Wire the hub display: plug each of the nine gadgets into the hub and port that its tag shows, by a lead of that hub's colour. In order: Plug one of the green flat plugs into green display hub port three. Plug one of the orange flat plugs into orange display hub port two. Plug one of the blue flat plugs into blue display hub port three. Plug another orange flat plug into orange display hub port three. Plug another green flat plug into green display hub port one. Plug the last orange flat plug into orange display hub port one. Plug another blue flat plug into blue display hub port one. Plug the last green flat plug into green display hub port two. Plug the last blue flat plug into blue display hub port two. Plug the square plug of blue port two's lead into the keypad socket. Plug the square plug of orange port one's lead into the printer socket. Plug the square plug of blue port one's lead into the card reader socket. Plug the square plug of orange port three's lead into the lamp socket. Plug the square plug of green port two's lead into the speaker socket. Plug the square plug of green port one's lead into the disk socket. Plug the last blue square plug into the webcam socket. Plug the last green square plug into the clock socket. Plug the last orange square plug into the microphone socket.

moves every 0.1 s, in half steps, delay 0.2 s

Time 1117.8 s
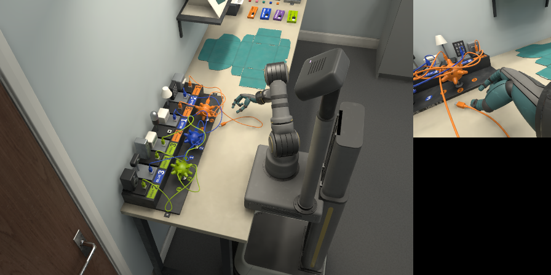C550 R507855588428555457449500586014t512520604i512558605m505537562e546764546

R488514494
R493506497
hold
hold
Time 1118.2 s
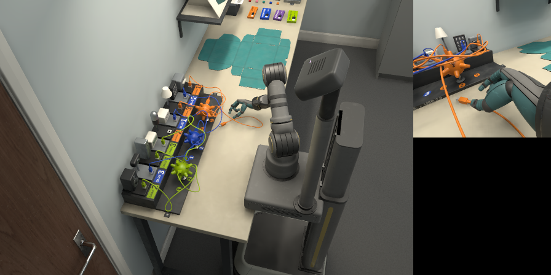C550 R504860586429556458449500586014t512520604i512558605m505537562e544767549

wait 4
R497500500
hold
hold
R485510489500500497500
R470520480502502496500
R460530472
R457532472
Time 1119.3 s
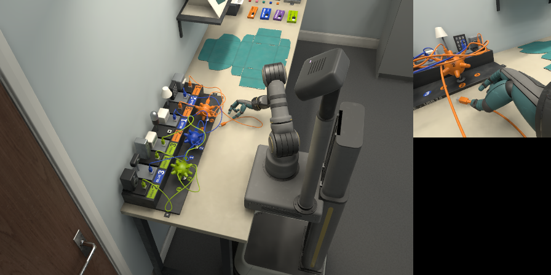C550 R503860586429556458449500586014t512520604i512558605m505537562e544767549

R464530477
R469524481
R479520488
R484516492
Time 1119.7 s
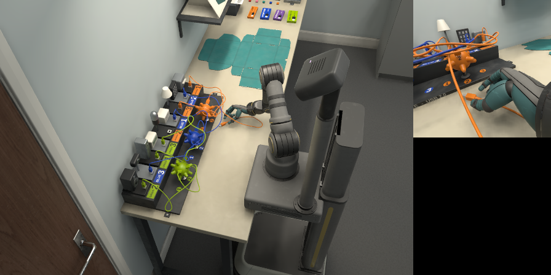C550 R497865581429557459449500586014t512520604i512558605m505537562e541768549

hold
R493506497t500503500i500498500
Rt500505500i500495500
Rt499505500
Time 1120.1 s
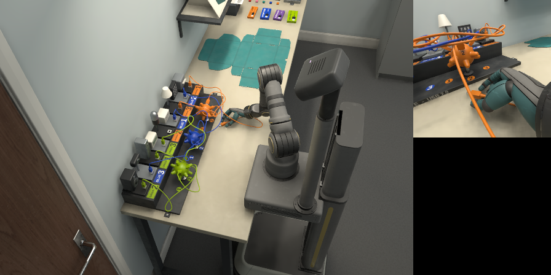C550 R494867580429557459450500586014t513520605i512558605m505537562e540770550

Rt499505500i500495500
Rt499505500i500495500
Rt499505500i500495500
Rt499505500i501494500
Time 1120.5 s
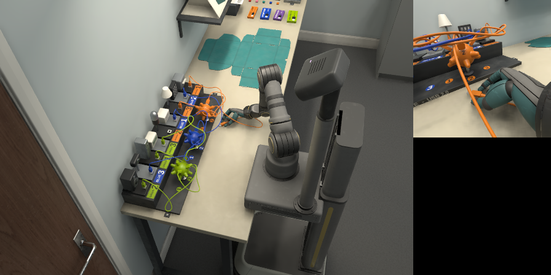C550 R494868580429557459450500586008t514525605i513554605m505537562e540770550

hold
Rt500507497i501493497m500500499
Rt500513495i502487494m500500497
Rt501518492i503482492
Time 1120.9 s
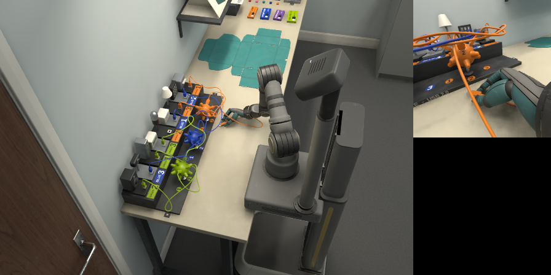C550 R494868580429557459450500586003t514528605i513550606m505537562e540770550

R500496500i503483493m500500497
R501490502m500500497
R509478506t500511497i501488496
R519466513t500506498i500492497m500500497
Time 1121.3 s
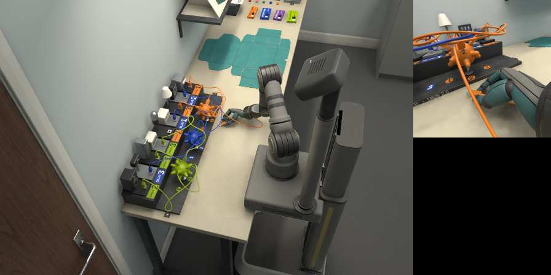C550 R494868580429557459450500586001t514530604i514549605m505537559e540770550

R534450520
R544436527t501508498m500500497
R552428531i501493498
R552426531
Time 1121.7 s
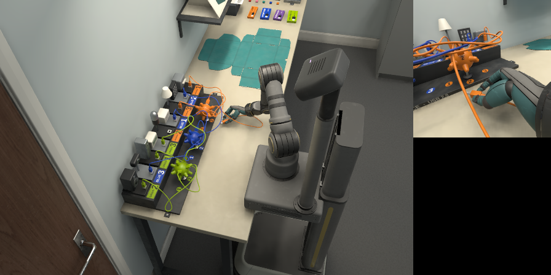C550 R496863581429557459449500586002t513529604i514549605m505537556e541767548

R544436527m500501498
R534450520
R521468512
R510484507
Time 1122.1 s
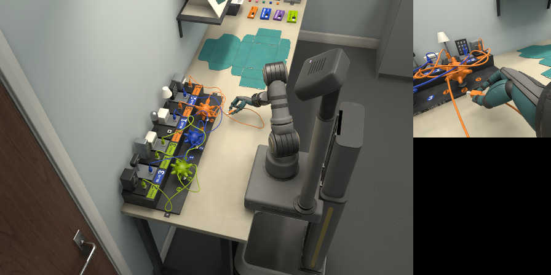C550 R504852586429557459450500586002t514529604i514550606m506537554e544761543

hold
hold
hold
hold
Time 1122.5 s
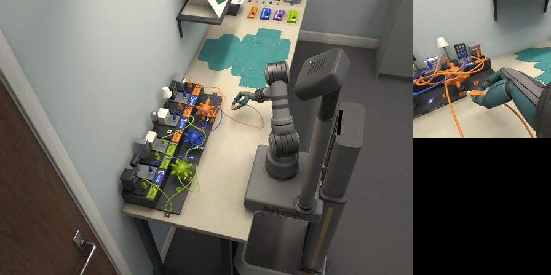C550 R507848587429557459450500586002t514529604i514550606m506538553e545760542

R507470503
R512440503497498500500
R511412505485490496500
R502402499471482491500i501491497
R485402496458474483500t501510497i501489496
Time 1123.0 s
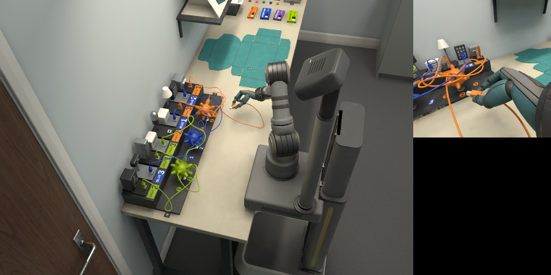C550 R508845588429557459450500586002t514529604i514550606m506538553e546758540

R473408490448470476500t502512496i502487495
R455420483444470467500t502514495i502486495
R444430477444470457500t502515494i503485494
R430444469446472446500t502517493i503483493
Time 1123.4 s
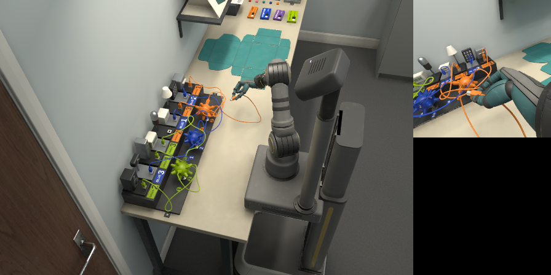C550 R507830587439552441440519578002t514529604i513549605m506538553e545754534

R420454464449474433500
R411468459456480423500t502516494
R405478455466484413500
R402486450483490406500
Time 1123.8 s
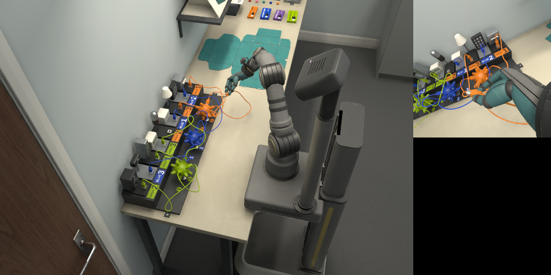C550 R499820582463543418439556557001t514530604i513549605m506538553e538755534

R400490447500496401500
R397492444521502403500
R396494442540508409500
R396492439558514420500
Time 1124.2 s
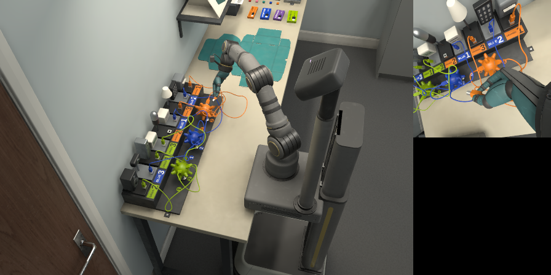C550 R485817574491542410471585543001t514530604i513549605m506538553e526759534

R398492438573518434500
R396492435587520454500
R396494432594520473500
R395500430597520494500
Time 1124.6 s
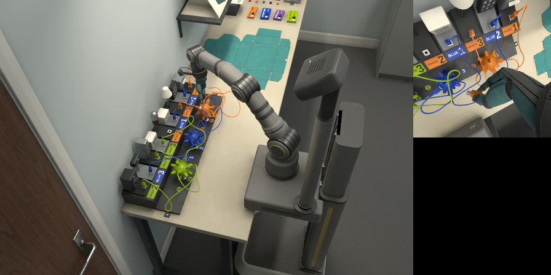C550 R469817566511563423513575564001t514530604i513549605m506538553e514761525

R398510431594518511500
R406530435588514525500
R417556444576510534500t501514495i503484494
R436584460559506534500t501516494i503483493e486510423
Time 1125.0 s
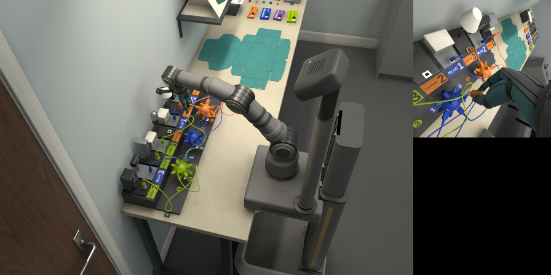C550 R453818557513592463528533590001t514530604i513549605m506538553e509759508

R454600477540504528500
R471598491523502518500
R483584500
R491558501t501514495i503485494
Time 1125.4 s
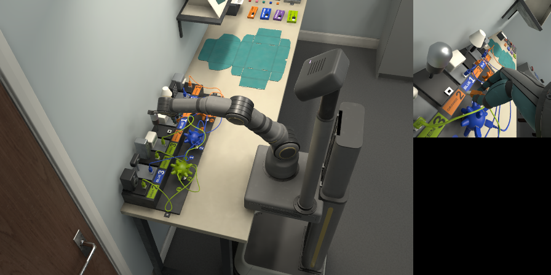C550 R441829550496600498530503595001t514530604i513549605m506538553e507759495

R494536502t501508498i502490497
R498518501t500506498i501492497
hold
Rt501508498
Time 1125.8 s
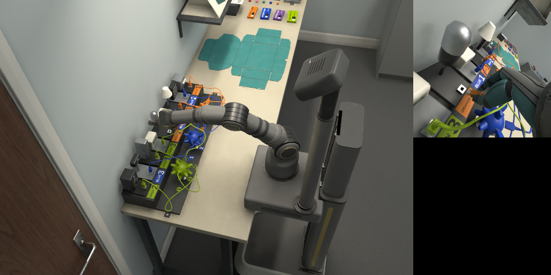C550 R439840550492600503530500595002t514529604i514549605m506538553e503763493

Ri501493498
hold
hold
hold
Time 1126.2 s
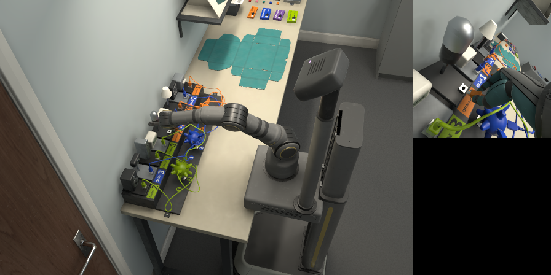C550 R439841550492600503530500595003t514529605i513549605m506538553e503763493

hold
hold
R501500502
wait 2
R500502503t500506498
R498502504500498500500i501493498m500500501
R496504505t500505498
R495504504i501494498m500500502
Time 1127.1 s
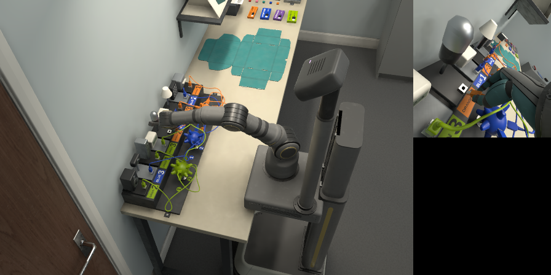C550 R439841550492600503530500595002t514529605i513550605m506538553e503763493

R495500504
R494496502t501505499
R492494503m500499501
R491492504i501495499
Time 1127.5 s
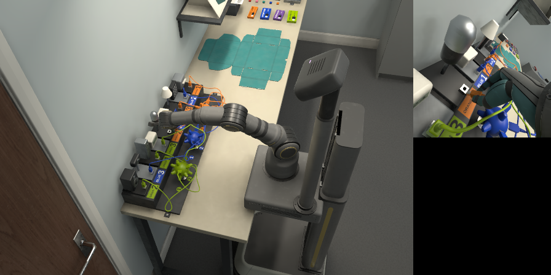C550 R438842551492600502529500596003t514529604i513550605m506538554e502764493

R491494504
R491494504m500500501
R489494505
R489496505t500505498i501494498
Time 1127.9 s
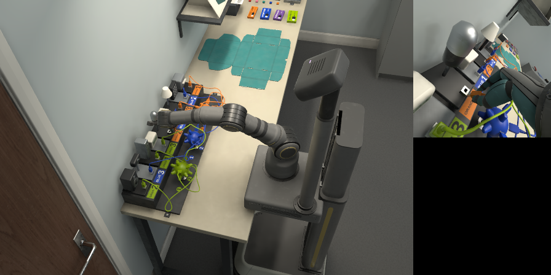C550 R437841551492600502529500596002t514529605i513550606m506537555e502765494

R489496505
R488496504
R488498504t501507499i501493498
R488498504t501508498i501492497
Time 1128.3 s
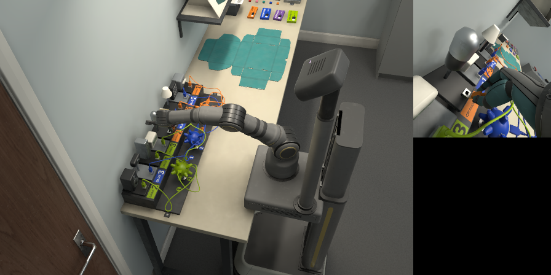C550 R435840552492600502529500596002t512529604i513550606m506537556e501765494

Rt502509498i501490497m500501499
Rt503510497i502489497m500501498
hold
Rt503511497i502488496
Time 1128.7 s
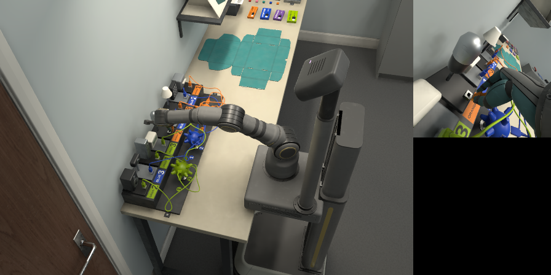C550 R434840552492600502529500596002t511529604i513550605m506537555e500767495

Rm500500499
Rt503512496
hold
hold
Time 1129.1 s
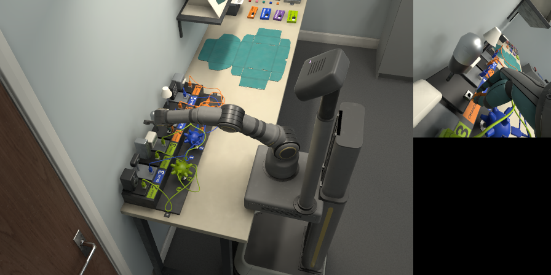C550 R434840552492600502529500596002t510529604i513549606m506538554e500767495

R503500500t504516495i503484494
R506498501t504517494i503483493
R509494499
R509490499i503483493
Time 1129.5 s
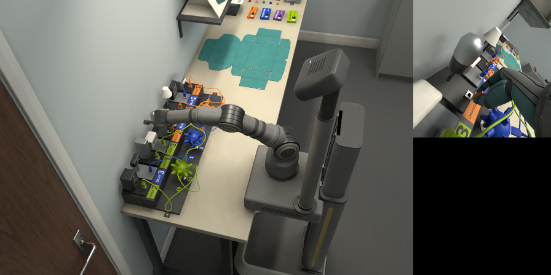C550 R434840552492600502529500596002t510529604i513549606m506538553e500767495

R504484499504504502500t504513496i502488496
R497480500511510502500t503508498i501492498
R487486499520516503500i500492497
R480494500525520504500t502509498i501491497
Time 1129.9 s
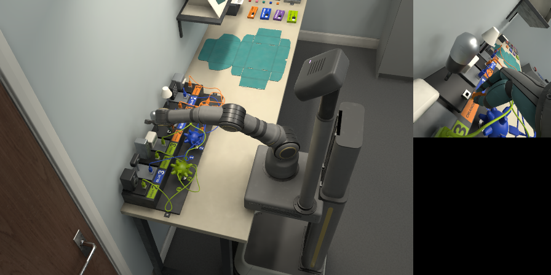C550 R435839552492600503529500596002t510529604i514549606m506538553e501765494

R484502502522518504500
R488504501517514503500
R496502501511508502500
hold
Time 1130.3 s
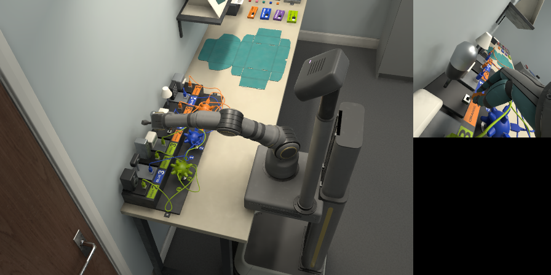C550 R432837552491598515538490592002t511529605i513549606m506538553e498769492

hold
hold
hold
R500502500502500499500
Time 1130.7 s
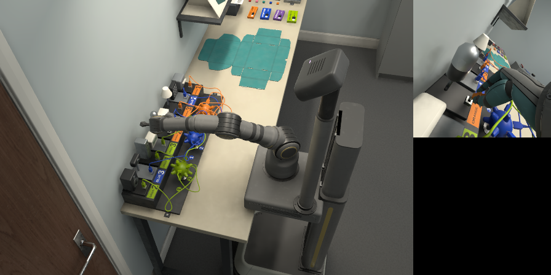C550 R432837552491598520541486590002t511529605i513549606m506538553e497771490

R500504500503500498500
R500506500
R500508500
R501506502498500497500
R501504502494498495500
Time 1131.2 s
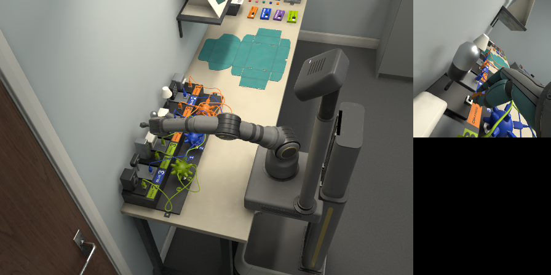C550 R432838552491597521541484590002t511529605i513549606m506538553e496772490

R500500503483498490500
R496500505475498486500
R496498508470500482500
R494500509471500481500
